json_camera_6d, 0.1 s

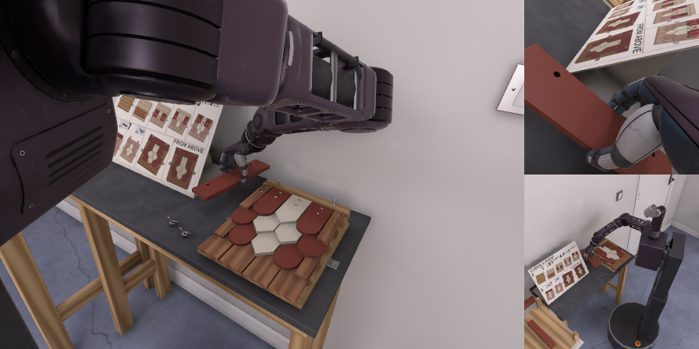R -76 2 796, -6 86 50, -76 -37 54, 51, tips 13 7 105, 19 71 105, 5 71 105, -9 34 48, -18 34 44. Base. Camera 475, 6 -86 -50
{"arm": {"position": [-0.076, 0.002, 0.796], "rotation": [-0.651, 0.345, -0.676, -0.756, -0.368, 0.541], "gripper": 0.051, "thumb": [0.013, 0.007, 0.105], "index": [0.019, 0.071, 0.105], "middle": [0.005, 0.071, 0.105], "ring": [-0.009, 0.034, 0.048], "little": [-0.018, 0.034, 0.044]}, "base": [0.000, 0.000, 0.000]}

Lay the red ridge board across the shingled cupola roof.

{"arm": {"position": [-0.056, -0.019, 0.777], "rotation": [-0.771, 0.276, -0.574, -0.634, -0.421, 0.648], "gripper": 0.036, "thumb": [0.014, 0.027, 0.102], "index": [0.019, 0.062, 0.104], "middle": [0.005, 0.061, 0.103], "ring": [-0.008, 0.035, 0.048], "little": [-0.018, 0.034, 0.043]}, "base": [0.000, 0.000, 0.000]}
